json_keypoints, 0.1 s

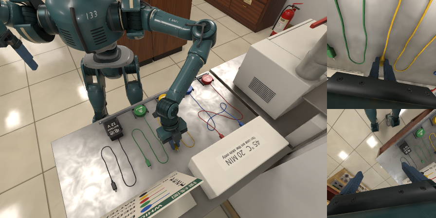R 403 -109 367, 0 0 -100, 0 100 0, 110. L 526 358 16, 26 15 -95, -45 89 1, 13. Base. Camera 785 301 680, -56 2 -83, 6 100 -1
{"right": {"points": [402.4, -108.7, 486.9, 402.4, -173.6, 366.9, 402.6, -43.6, 367.0]}, "left": {"points": [494.9, 340.1, 130.8, 519.0, 372.3, 16.6, 533.9, 342.9, 16.2]}, "base": [0.0, 0.0, 0.000]}

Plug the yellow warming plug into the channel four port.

{"left": {"points": [493.6, 343.0, 145.8, 520.7, 369.4, 31.5, 529.7, 351.6, 31.2]}, "base": [0.2, 0.1, 0.000]}
